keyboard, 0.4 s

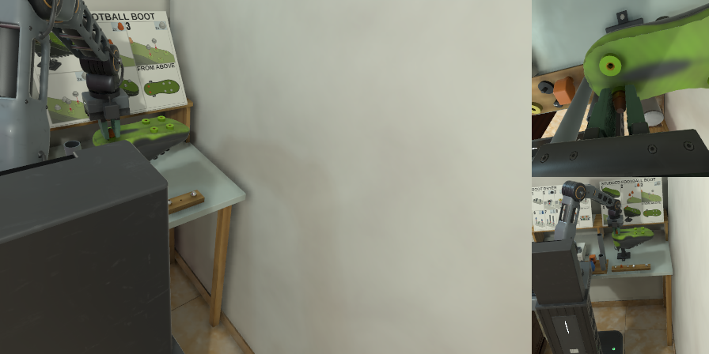R -342 477 819, 1 100 0, 81 -1 59, 16. Base. Camera 689, 8 57 82, 99 -14 0

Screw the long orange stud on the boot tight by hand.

> f1 e48 j1 x6
